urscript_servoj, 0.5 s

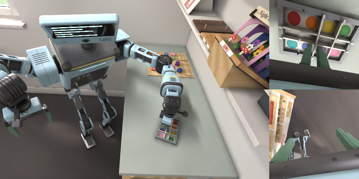R joints 12 130 34 98 128 -91 28, 467 -372 270, 0 0 -100, 0 -100 0, 110. L joints 121 29 -91 66 -90 88 -107, 645 219 26, -1 0 -100, 57 -82 0, 14. Torso joints 320. Base. Camera 982 -276 856, -57 43 -70, 56 83 5
servoj([0.2041, 2.2750, 0.5922, 1.7161, 2.2289, -1.5802, 0.4867]) # right
rq_move(0) # right
servoj([2.1144, 0.4979, -1.5798, 1.1586, -1.5782, 1.5430, -1.8691]) # left
rq_move(223) # left
set_torso([0.320])
set_base([0.000, 0.000, 0.0000])

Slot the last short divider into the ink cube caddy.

servoj([0.2053, 2.2753, 0.5925, 1.7176, 2.2293, -1.5803, 0.4882]) # right
servoj([2.1590, 0.5408, -1.5621, 1.2134, -1.5614, 1.5931, -1.8269]) # left
rq_move(199) # left
set_base([0.000, 0.000, 0.0001])
